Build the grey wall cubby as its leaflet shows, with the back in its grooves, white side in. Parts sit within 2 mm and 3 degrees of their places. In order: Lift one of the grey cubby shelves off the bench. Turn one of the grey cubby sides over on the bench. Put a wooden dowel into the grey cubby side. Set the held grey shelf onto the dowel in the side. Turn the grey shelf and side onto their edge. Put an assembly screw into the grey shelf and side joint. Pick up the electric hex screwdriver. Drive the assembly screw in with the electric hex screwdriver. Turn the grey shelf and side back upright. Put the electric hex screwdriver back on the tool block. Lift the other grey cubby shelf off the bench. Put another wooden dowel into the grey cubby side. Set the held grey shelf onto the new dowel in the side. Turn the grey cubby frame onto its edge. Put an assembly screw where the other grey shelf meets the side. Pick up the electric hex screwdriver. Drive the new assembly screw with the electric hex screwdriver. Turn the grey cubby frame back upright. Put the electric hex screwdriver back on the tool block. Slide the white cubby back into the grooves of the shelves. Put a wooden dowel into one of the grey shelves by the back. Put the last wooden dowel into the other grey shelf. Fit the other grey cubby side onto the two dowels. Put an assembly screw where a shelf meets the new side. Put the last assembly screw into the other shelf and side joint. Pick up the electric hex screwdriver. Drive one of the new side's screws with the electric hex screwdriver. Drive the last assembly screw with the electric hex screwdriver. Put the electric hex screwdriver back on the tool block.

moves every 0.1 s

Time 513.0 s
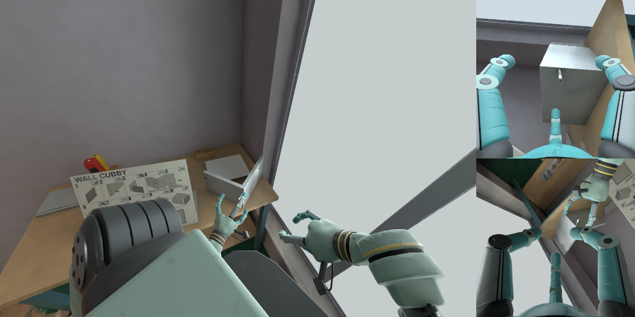C541 R542612297465578551447438558050t500467647i528517646m472517646e594614228 L500643344543495590552583480127t500570647i562464647m438464647e421628250 E546541

L509449521506498493500t500493500i490505500m510505500
L512437527507498492500t500495500i490506500m510506500
L513433530507499493500t500495500i490506500m510506500e518514526
L515431533507500495500t500495500i490506500m510506500e514512540
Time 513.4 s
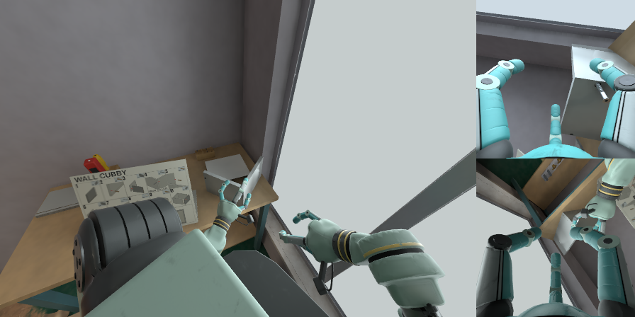C541 R542612297465578551447438558050t500467647i528517646m472517646e594614228 L504625353540486591559580486105t500564647i551470647m449470647e425631253 E546541

L515433534507501497500t500493500i490506500m510506500e508509554
L516434535506502499500t500492500i492505500m504502500e503504566
L515436536505503501500t500492500i496502500m504502500e499497576
L515438537504504503500t500492500i497501500m503502500e496489584
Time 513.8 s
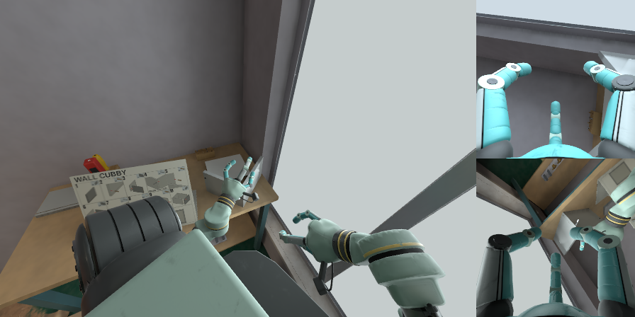C541 R541612297465578551447438558050t500467647i528517646m472517646e594614228 L508605364542480589559580490088t500555647i543475647m456474647e427633270 E546541

L514440538503504505500t500501500i499501500m501501500e494481588
L513442539501504507500t500491499i482510497m517510497e493471590
L511443540500504508500t500497500i499501500m501501500e491462590
L507444541498504510500t500495500
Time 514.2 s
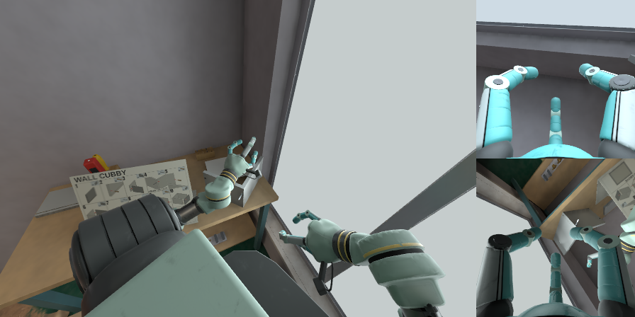C541 R541612297465578551447438558050t500467647i528517646m472517646e594614228 L512588376546481587554584489071t500548646i535480646m464479646e425626296 E546541

L503445542497504512500
L498447543496504514500
L493448543494503515500i502499500m499499500e478419571
L486450543493502515500e472409560
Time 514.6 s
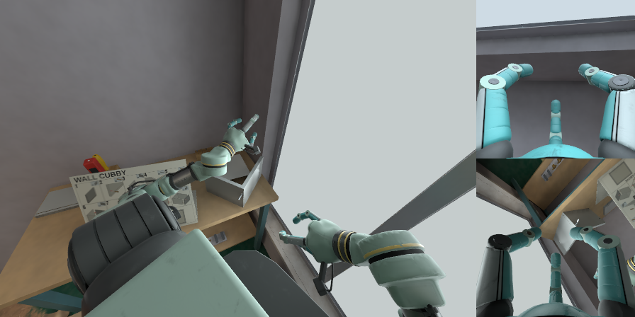C541 R541612297465578551447438558050t500467647i528517646m472517646e594614227 L512573389552492585541590484079t500548647i541476647m458476647e420608320 E546541

L479451541492501515500
L471454539491499515500
L465455534490498515500
L460458528490497514500
